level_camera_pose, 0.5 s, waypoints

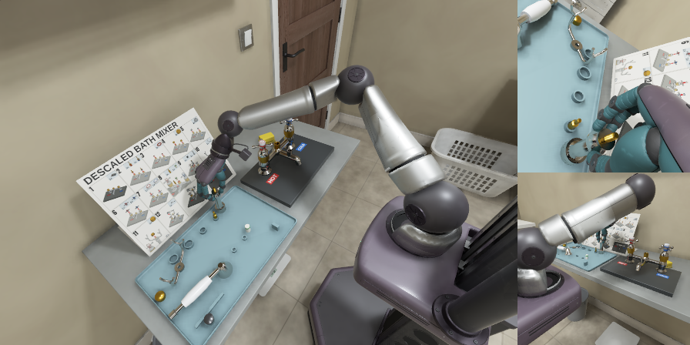R -193 590 506, 0 100 0, -78 0 -63, 22, tips 15 28 124, 24 65 125, 6 65 125, -10 40 62, -21 39 57. Base. Camera 1504, -6 71 71, 100 9 0
R452648376500600500422500437022t500500500i500500500m500500500r500500500l500500500 B500500500

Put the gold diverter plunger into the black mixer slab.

R460646377500600500422500437007t502521493i498488497m500489496r500501494l500501496
